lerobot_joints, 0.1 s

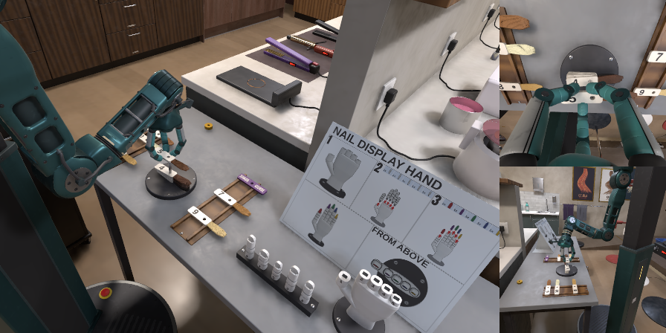R joints -61 2 112 33 -92 128, 187 321 102, 0 -1 -100, 52 -85 1, 22, tips 0 -14 153, 13 8 153, -24 14 154. Torso joints 782. Base. Camera 495 -368 701, -8 75 -66, 98 17 8
{"j1.pos": -61.5, "j2.pos": 2.2, "j3.pos": 112.3, "j4.pos": 33.5, "j5.pos": -92.1, "j6.pos": 128.5, "grip.pos": 15, "thumb_x.pos": 0.0, "thumb_y.pos": -14.5, "thumb_z.pos": 153.2, "index_x.pos": 13.1, "index_y.pos": 7.6, "index_z.pos": 153.2, "middle_x.pos": -24.2, "middle_y.pos": 14.0, "middle_z.pos": 154.2, "t1.pos": 782.1, "forward.pos": 0.0, "left.pos": 0.0, "turn_left.pos": 0.0}

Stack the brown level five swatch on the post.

{"j1.pos": -61.5, "j2.pos": 1.4, "j3.pos": 108.8, "j4.pos": 33.6, "j5.pos": -88.6, "j6.pos": 125.7, "grip.pos": 5, "thumb_x.pos": 0.0, "thumb_y.pos": -10.6, "thumb_z.pos": 151.7, "index_x.pos": 11.0, "index_y.pos": 6.5, "index_z.pos": 152.3, "middle_x.pos": -7.2, "middle_y.pos": 4.3, "middle_z.pos": 146.8, "t1.pos": 782.1, "forward.pos": 0.0, "left.pos": 0.0, "turn_left.pos": 0.0}
